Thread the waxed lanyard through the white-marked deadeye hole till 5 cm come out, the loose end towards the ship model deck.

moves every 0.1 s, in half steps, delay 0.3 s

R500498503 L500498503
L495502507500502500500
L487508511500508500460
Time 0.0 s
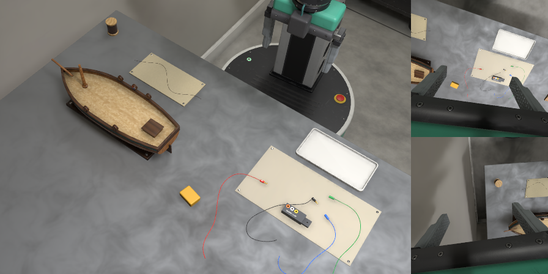C555 R432660506500600500586500450110e512645481 L551664405500600500586500450110e642622418

L473520520500516500460
L458534532500524500460
L445546540500532500460
L434552544499536502462
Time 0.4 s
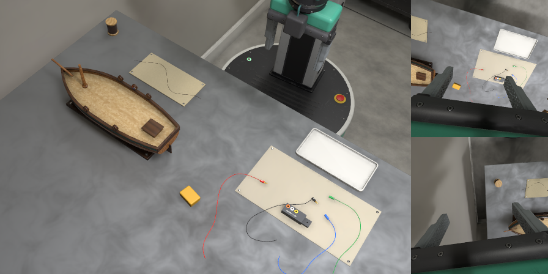C555 R432660506500600500586500450110e512644481 L549666406500600500584500446078e641623418

L432554547499538502500e432524503
L432554547500538500500e427522507
L433552546500538500500e430528509
L432554547499540502500e430530512
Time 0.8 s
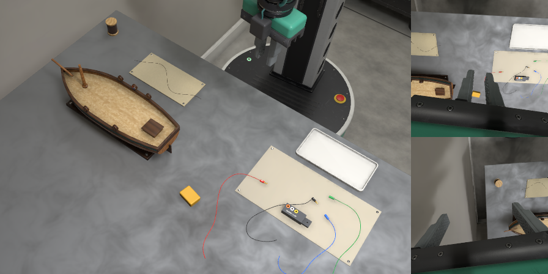C555 R432660506500600500586500450110e512644481 L536676414500600500569500427020e631628418

L434556549499540502500
R502498501 L435558547499538502500
L436562545500538500500
L439566540500538500500
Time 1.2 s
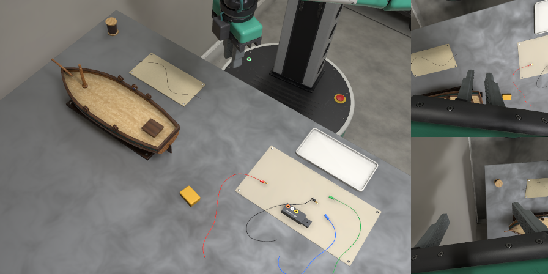C555 R432660506500600500586500450110e512645481 L522688424500600500545500411020e617633420

L449572535499538502500
L459580530499538502500e452540523
L469582522499536502500
L478578517499534502500
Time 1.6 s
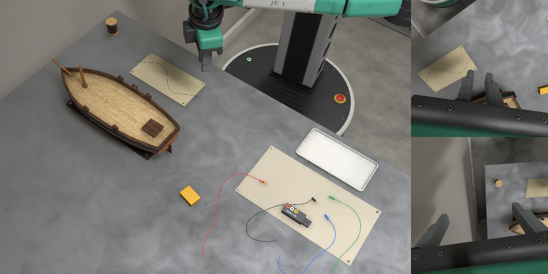C555 R432660506500600500586500450110e512645481 L508703433501600500517500401020e602641424

L489564512499526502500
L493540507499516502500
L497520505500510500500
hold
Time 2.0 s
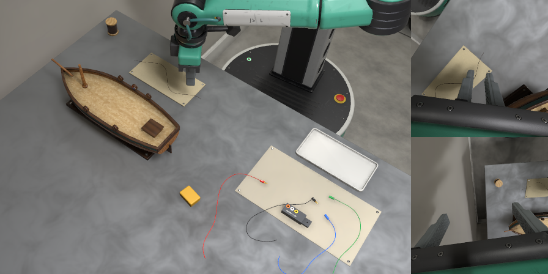C555 R432660506500600500586500450110e513644481 L501720438500600500491500400020e594650429

hold
hold
hold
hold
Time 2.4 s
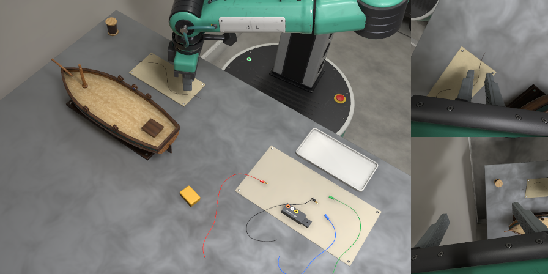C555 R432660506500600500586500450110e513644481 L500724438500600500485500401020e592653430

L506496502
hold
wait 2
L502504501502500501492
L502514501
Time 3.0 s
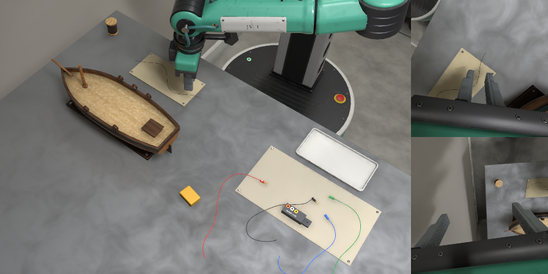C555 R432660506500600500586500450110e513644481 L501724438500600500485500401020e593653430

L502528501499498502500
L502538501
L503534500
L500524500
L502514501
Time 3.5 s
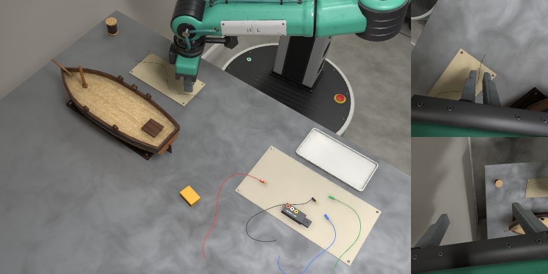C555 R432660506500600500586500450110e513644481 L501728438500600500485500401012e593655430

L502508501
L503502500
hold
hold
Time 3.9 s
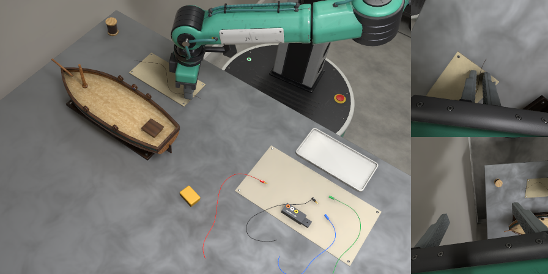C555 R432660506500600500586500450110e513644481 L500734438499600500486500401012e592659431

L503502500500498500497
hold
L503502500500500500497
hold
hold
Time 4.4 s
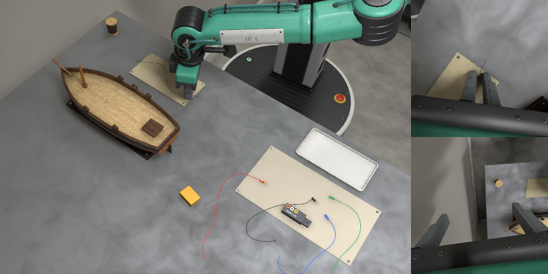C555 R432660506500600500586500450110e513644481 L501734438500600500486500401007e592659431

hold
hold
L502502501500500500496
hold
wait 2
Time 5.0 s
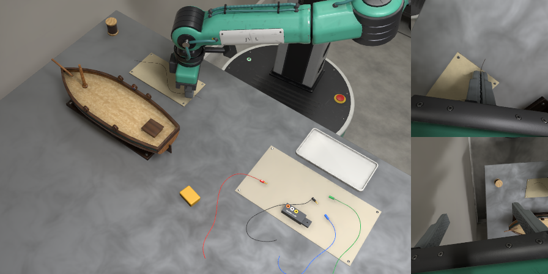C555 R432660506500600500586500450110e513644481 L501734438500600500486500401001e592659431

L502494501499508502500
L502488501499516502500
L502480501499526502500
L502476501499534502500e500482497
L500476503497538500500
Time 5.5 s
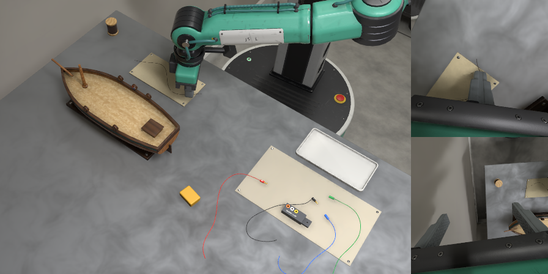C555 R432660506500600500586500450110e513644481 L501734438500600500484500401000e592659431

L498478503497540500500
L495480504497540500500
L493482503497538500500
L490482503499538502500
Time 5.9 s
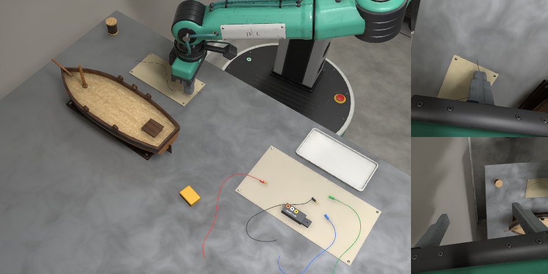C555 R432660506500600500586500450110e513644481 L500730438499600499461499408000e592656430

L488484504499538502500
L488484504497538500500
L488486504497540500500
L487486505497540500500e484490508
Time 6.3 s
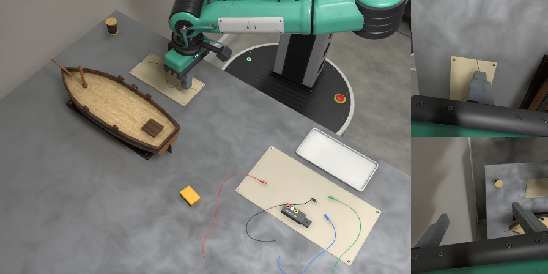C555 R432660506500600500586500450110e513644481 L498726439498600498436497423000e591654430

L487486505497538500500e484488508
L485486504496538502500
L485488504499538502500
L485486504499538502500
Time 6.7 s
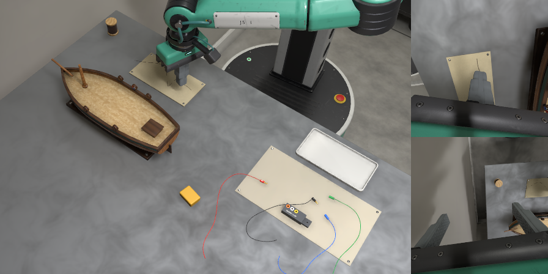C555 R432660506500600500586500450110e513644481 L495723439497600497416496445000e589652432

L488486504497538500500
L488486504496538502500
L487486505497540500500
L487488505497540500500e486494510
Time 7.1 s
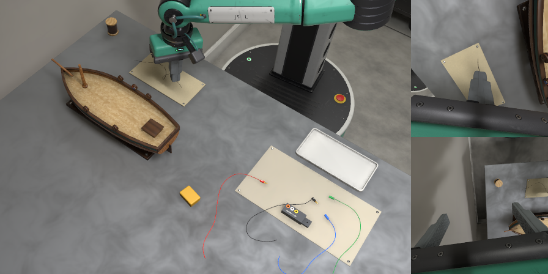C555 R432660506500600500586500450110e513644481 L492721440495600497404494472000e586651433

L485488504499538502500e489492509
L486486502499538502500
L488486504497538500500
L488488504496538502500
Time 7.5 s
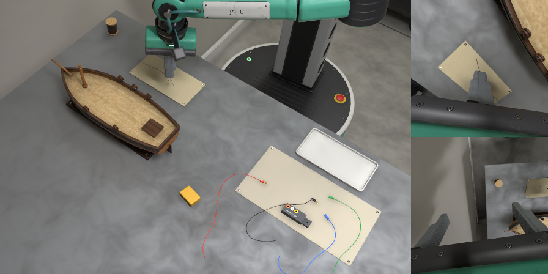C555 R432660506500600500586500450110e513644481 L488718441494600497400494501000e584650434

L484488501498538503500
L484488501499538502500
L486488500497538500500
L486490495497540500500
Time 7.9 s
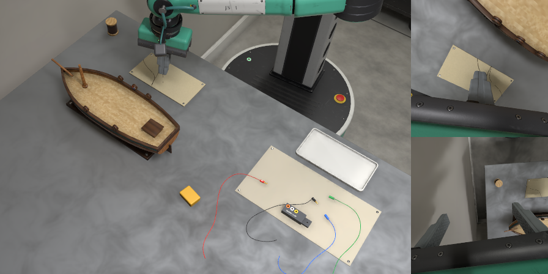C555 R432660506500600500586500450110e513644481 L485716441492600497405493529000e582648436

L487492494497540500500
L489494492497538500500e484496513
L489496487496536502500
L490496486499536502500
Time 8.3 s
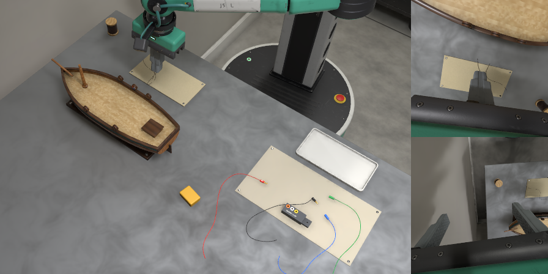C555 R432660506500600500586500450110e513644481 L481714440491600498417493556000e579649438

L494498488499530502500
L499498492499518502500
hold
hold
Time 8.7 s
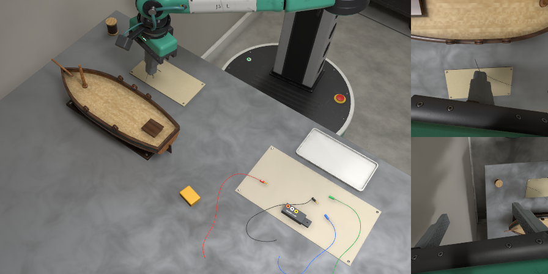C555 R432660506500600500586500450110e513644481 L478713438490599499436494577000e577648440

L503498502500500500500
hold
hold
L501500498493502510500
